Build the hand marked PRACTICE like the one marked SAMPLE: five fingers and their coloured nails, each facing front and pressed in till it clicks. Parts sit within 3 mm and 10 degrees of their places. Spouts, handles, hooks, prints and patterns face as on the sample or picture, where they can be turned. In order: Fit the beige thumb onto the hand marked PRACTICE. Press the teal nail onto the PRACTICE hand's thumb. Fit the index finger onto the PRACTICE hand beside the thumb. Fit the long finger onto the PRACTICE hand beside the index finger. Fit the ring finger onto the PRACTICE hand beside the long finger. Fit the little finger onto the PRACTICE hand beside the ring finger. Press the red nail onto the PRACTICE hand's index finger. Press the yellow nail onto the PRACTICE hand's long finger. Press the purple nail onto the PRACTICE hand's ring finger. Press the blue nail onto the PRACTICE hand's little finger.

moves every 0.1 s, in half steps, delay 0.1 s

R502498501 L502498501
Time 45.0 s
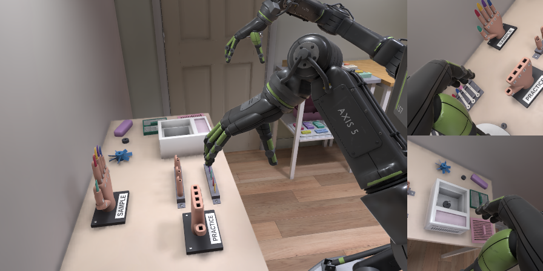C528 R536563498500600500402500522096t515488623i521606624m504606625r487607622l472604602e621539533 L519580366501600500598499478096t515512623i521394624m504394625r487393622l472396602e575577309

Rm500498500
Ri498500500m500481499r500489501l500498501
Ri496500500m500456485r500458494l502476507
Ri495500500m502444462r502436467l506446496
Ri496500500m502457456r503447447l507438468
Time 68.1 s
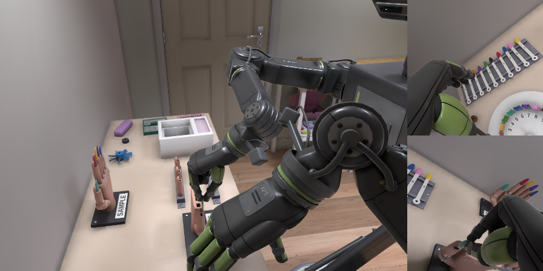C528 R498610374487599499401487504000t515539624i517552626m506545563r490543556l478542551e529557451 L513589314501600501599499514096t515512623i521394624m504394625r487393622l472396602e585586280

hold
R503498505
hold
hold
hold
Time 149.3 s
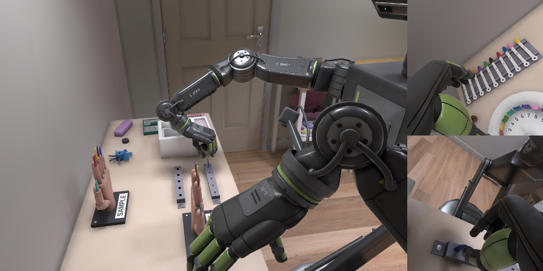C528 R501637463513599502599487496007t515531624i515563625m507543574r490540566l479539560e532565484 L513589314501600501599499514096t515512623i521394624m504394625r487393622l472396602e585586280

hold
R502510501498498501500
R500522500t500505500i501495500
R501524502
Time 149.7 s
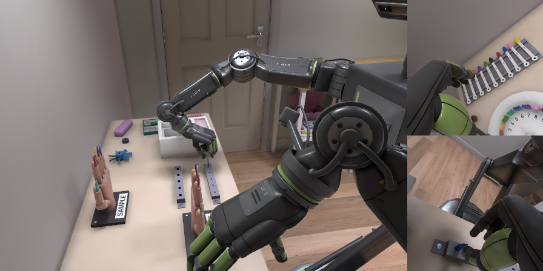C528 R501640463513599502599487497006t515532624i515562625m507543574r490540566l479539560e532567484 L513589314501600501599499514096t515512623i521394624m504394625r487393622l472396602e585586280

R502518501t500505500i501495500
R502508501t500505500i500495500
R502502501t500504500i500495500
Rt500504500i500495500
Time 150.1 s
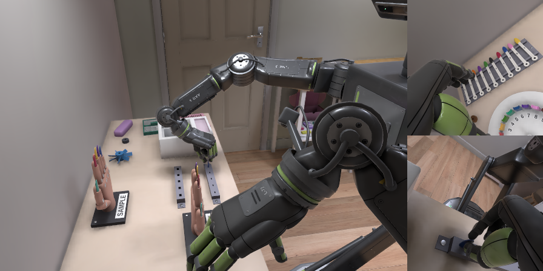C528 R501643463513599502599487498000t515537624i516556626m507543574r490540566l479539560e532568483 L513589314501600501599499514096t515512623i521394624m504394625r487393622l472396602e585586280

Rt500505500i501495500
Rt500502499i501497499
Rt500506497i501493497m500500498r500500499l500500499
Rt501510495i502489495m500500497r500500497l500500497
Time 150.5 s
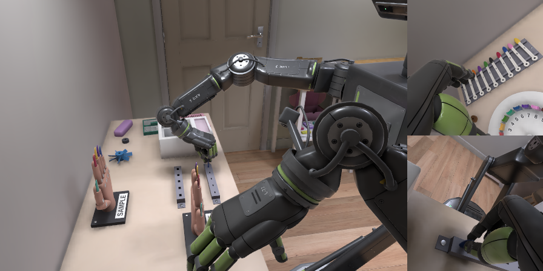C528 R501643463513599502599487498000t515539624i517554626m507544574r490540566l479539559e532568483 L513589314501600501599499514096t515512623i521394624m504394625r487393622l472396602e585586280

Rt501511496l501500497
R502494501m500500497r500500497
R502478501m500500497r500500497l501501497
R502458501500496500500m500500497
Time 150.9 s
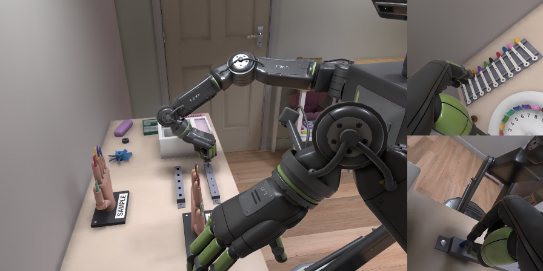C528 R501641463513599502599487498000t515540624i517553625m507544570r490540562l479539556e532568483 L513589314501600501599499514096t515512623i521394624m504394625r487393622l472396602e585586280

R502442501500476500500m500500497r500500497
R501438496500454500500m500500497r500500497l500500498
R497440487500440500500e496456468
R493446481500436500500m500500497r500501497l500500498e496458462
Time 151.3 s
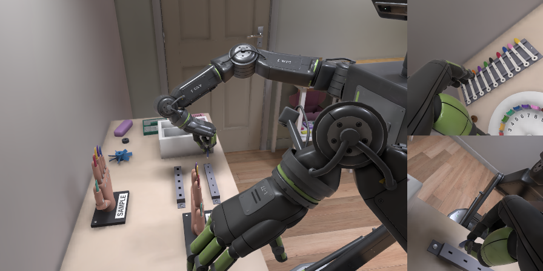C528 R500629462511599505596488527000t515540624i517553625m507544567r491540559l479540553e532559481 L513589314501600501599499514096t515512623i521394624m504394625r487393622l472396602e585586280

R490452475500436500500e496462460
R488458468500436500500
R487464463500436500500t502510496m500501498r499501499l500501499
R486468459500436500500
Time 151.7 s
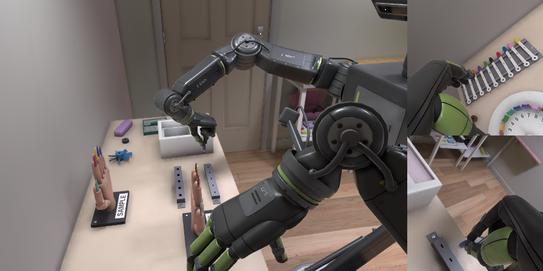C528 R497620455508599510571488569000t515540624i517553625m507544564r490541557l479540552e532551473 L513589314501600501599499514096t515512623i521394624m504394625r487393622l472396602e585586280

R489470458500436500500
R493470457500438500500r500502499l500501499
R497470456500438500500
R500472454500436500500
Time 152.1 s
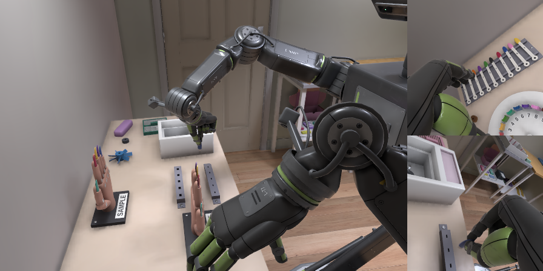C528 R495613445502599513531487594000t516540624i517553625m507545563r490543556l478542551e533544467 L513589314501600501599499514096t515512623i521394624m504394625r487393622l472396602e585586280

R502474453500436500500
R504474455498436501500e515464490
R506474456498436501500
R508474455500438500500
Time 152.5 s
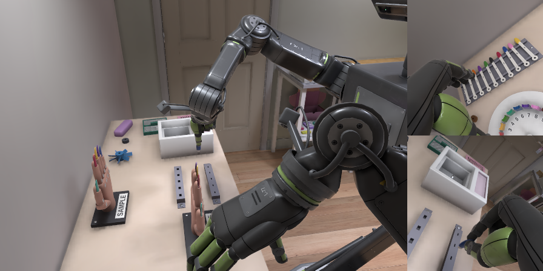C528 R495608436496599512488488599000t516540624i517553625m507545563r490543556l478542551e536539465 L513589313501600501599499514096t515512623i521394624m504394625r487393622l472396602e585586280

R508474455500438500500
R506476454498436499500
R506474454498436499500
R507474456498436499500
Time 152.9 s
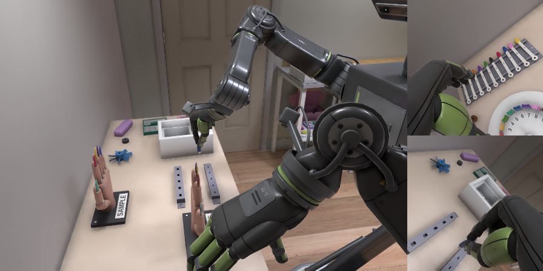C528 R496602424491599509439488578000t516540624i517553625m507545563r490543556l478542551e540532467 L513589314501600501599499514096t515512623i521394624m504394625r487393622l472396602e585586280

R507474456498436499500
R506476454498438499500
R506476454498438499500
R506478454498436499500e510494525
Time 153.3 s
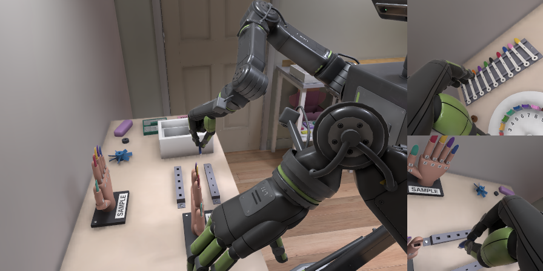C528 R497597413488599503409488540000t516540624i517553625m507545563r490543556l478542551e542530473 L513589314501600501599499514096t515512623i521394624m504394625r487393622l472396602e585586280

R503482449499438502500
R500488446499444502500
R493508457498466499500
R487526472
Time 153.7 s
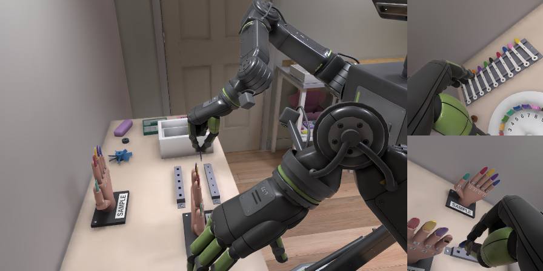C528 R497596402488599499401488503000t516540624i517553625m507545563r490543556l478542551e542531474 L513589314501600501599499514096t515512623i521394624m504394625r487393622l472396602e585586280

R491522485
R497506497
R501498504500500500500
R503498505
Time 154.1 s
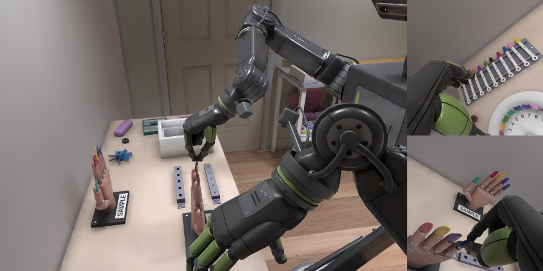C528 R495599399488599498401488503000t516540624i517553625m507545563r490543556l478542551e540532472 L513589313501600501599499514096t515512623i521394624m504394625r487393622l472396602e585586280

hold
hold
R499502502499504502500t503510497
R497506503500508506500
R495508503500508506500
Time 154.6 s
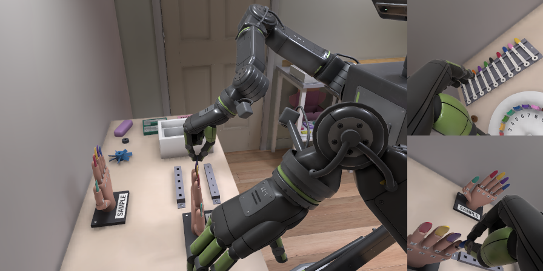C528 R495599399487599499401487505000t516540624i517553625m507545563r490543556l478542551e540532471 L513589314501600501599499514096t515512623i521394624m504394625r487393622l472396602e585586280

R498508501499506504500
R499508502
R501508502
R503508503
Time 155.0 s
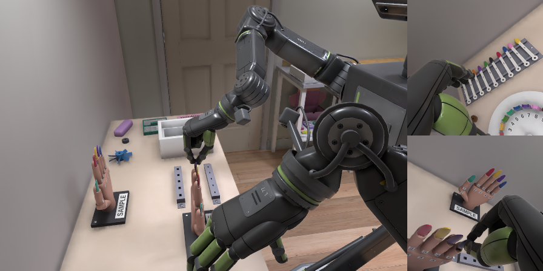C528 R494602399484599499402484508000t516540624i517553625m507545563r490543556l478542551e539533470 L513589313501600501599499514096t515512623i521394624m504394625r487393622l472396602e585586280

R503510503
R503510503
R503506503
R501502502
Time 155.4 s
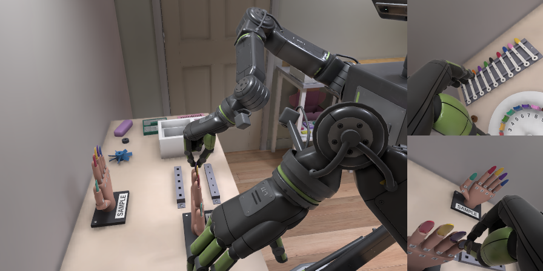C528 R494604400484599499402484508000t516540624i517553625m507545563r490543556l478542551e539534470 L513589314501600501599499514096t515512623i521394624m504394625r487393622l472396602e585586280

hold
hold
hold
R503502503t503520492i503481491m500500501r500499501l500500501
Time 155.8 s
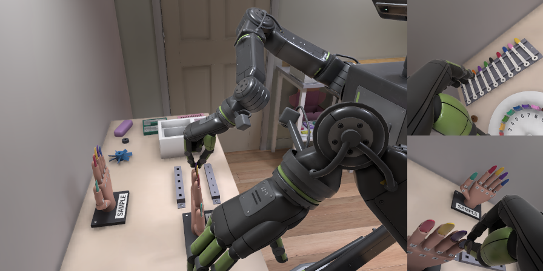C528 R494604400484599499402484508000t516540624i517553625m507545563r490543556l478542551e539534470 L513589314501600501599499514096t515512623i521394624m504394625r487393622l472396602e585586280

R503504503t505532483i506469482
R505508503t506537478i508464476
R505510503
R505512503i508463476m500500499r499501499
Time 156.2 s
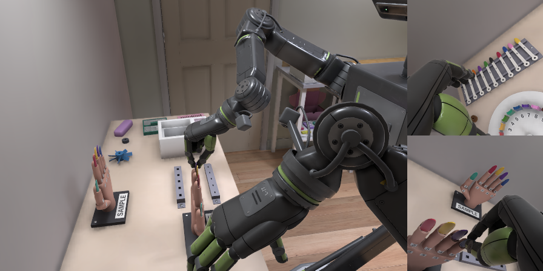C528 R494604399484599499402484508000t516542623i517553625m507545564r490542557l478542551e538535470 L513589314501600501599499514096t515512623i521394624m504394625r487393622l472396602e585586280

R503514503t506535479
R503516503
R505518503
R505522505
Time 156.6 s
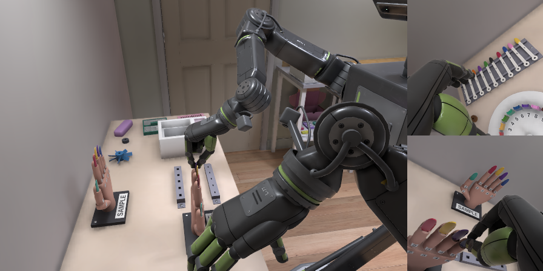C528 R494605399483599498402483508000t515543623i517553625m507545563r489543556l478542551e538535469 L513589314501600501599499514096t515512623i521394624m504394625r487393622l472396602e585586280

R505524505
R505524503
R505526503
R505528503
hold
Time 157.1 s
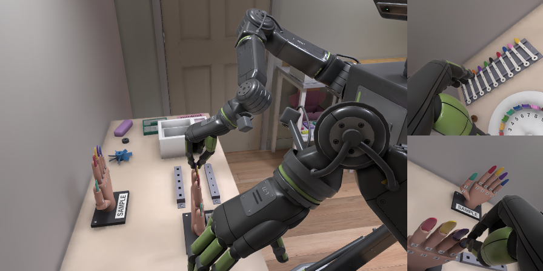C528 R494605399482598498402482508000t515543623i517554625m507545563r489543556l478542551e538535469 L513589314501600501599499514096t515512623i521394624m504394625r487393622l472396602e585586280

hold
R503522505
R503516505
R503510505
R503506503
R503502503
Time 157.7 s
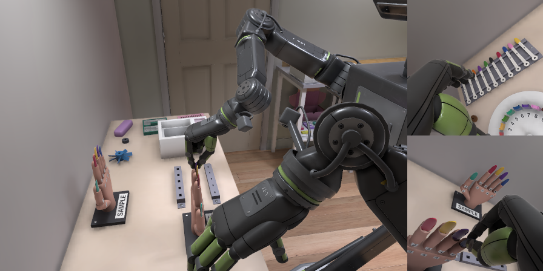C528 R494605399483599499402483508000t515543623i517554625m507545563r489543556l478542551e538535470 L513589313501600501599499514096t515512623i521394624m504394625r487393622l472396602e585586280

R503496503
hold
hold
hold
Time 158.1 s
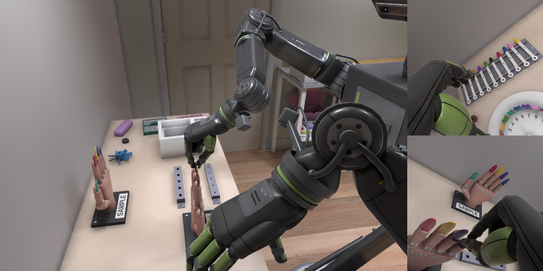C528 R494605399484599499402484508000t515543623i517554625m507545563r489543556l478542551e538535470 L513589314501600501599499514096t515512623i521394624m504394625r487393622l472396602e585586280

Rt502519491i504479490
R501498502t500499500i500499500
Rt500498500i500502500
Rt500497500i500504500
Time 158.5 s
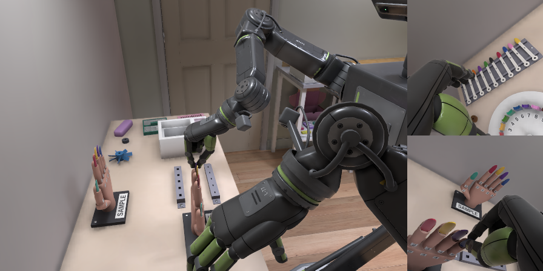C528 R494604399484599499402484508000t515540623i516555626m507545563r489543556l478542551e538535470 L513589314501600501599499514096t515512623i521394624m504394625r487393622l472396602e585586280

Rt500490500i499510499m500500502r500499502l500500501
Rt500476501i499524499m500499505r500500504l500500503
Rt500479501i499522499m500499504r500499505l500499504
Ri499513500m499499507r501497505l501497504
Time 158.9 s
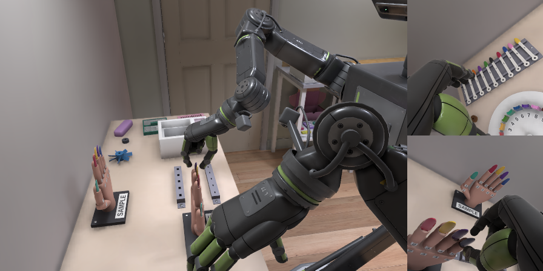C528 R494605400484599499402485508016t515526624i515570625m507544566r489543559l478542553e538535470 L513589314501600501599499514096t515512623i521394624m504394625r487393622l472396602e585586280

Ri500502500m499500506r501497504l501498504
Rm500500506r500498503
Rm500500503r500500502l501499502
Rr500500502l501500502
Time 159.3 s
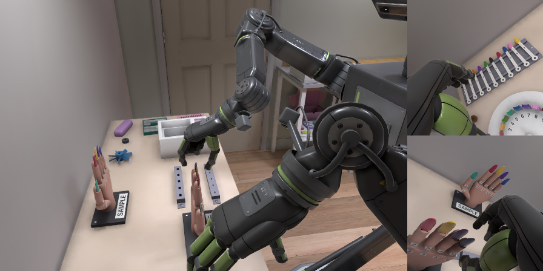C528 R494605399484599499402484508028t515517624i515577625m506543574r490540565l479539559e538535470 L513589314501600501599499514096t515512623i521394624m504394625r487393622l472396602e585586280

hold
R499498502r500500502
R499486502
R501464502
R505440505e521468508
R511424511
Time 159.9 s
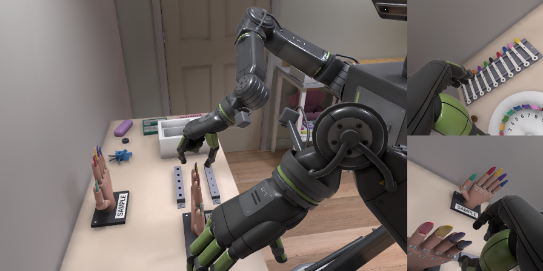C528 R494600400484599499402485508028t515517624i515577625m506543574r490540566l479539559e541531471 L513589314501600501599499514096t515512623i521394624m504394625r487393622l472396602e585586280

R526424528
R546444552
R559462567
R562474570
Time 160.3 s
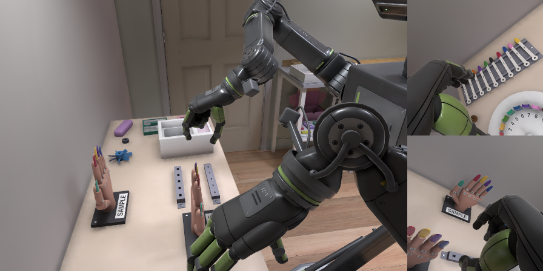C528 R501586407484599499402484508028t515517624i515577625m506543574r490540566l479539559e549525482 L513589313501600501599499514096t515512623i521394624m504394625r487393622l472396602e585586280

R556480561
R545484547
R529490531
R513496514
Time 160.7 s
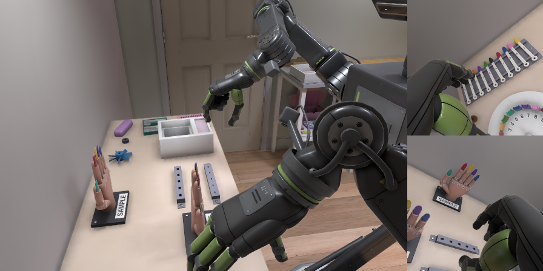C528 R511582418484599499402484508028t515517624i515577625m506543574r490540566l479539559e554525492 L513589314501600501599499514096t515512623i521394624m504394625r487393622l472396602e585586280

hold
hold
hold
hold
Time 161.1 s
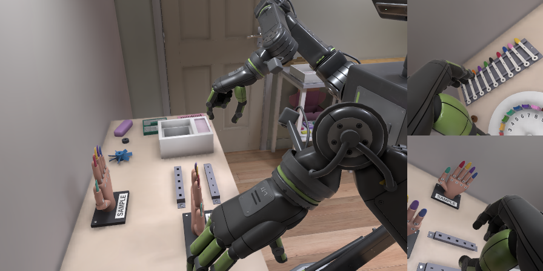C528 R513582420484599499402484508028t515517624i515577625m506543574r490540566l479539559e555525494 L513589314501600501599499514096t515512623i521394624m504394625r487393622l472396602e585586280

hold
hold
hold
hold
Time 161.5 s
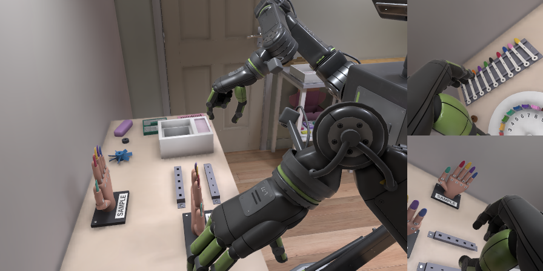C528 R513582420484599499402484508028t515517624i515577625m506543574r490540566l479539559e555525494 L513589314501600501599499514096t515512623i521394624m504394625r487393622l472396602e585586280

hold
hold
hold
hold
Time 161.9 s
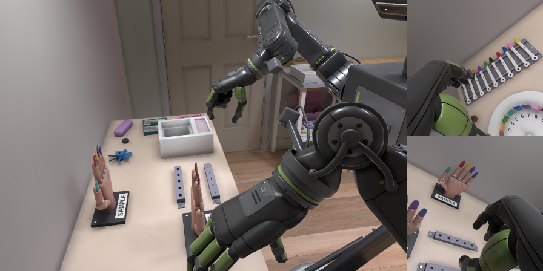C528 R513582420484599499402484508028t515517624i515577625m506543574r490540566l479539559e555525494 L513589314501600501599499514096t515512623i521394624m504394625r487393622l472396602e585586280

done
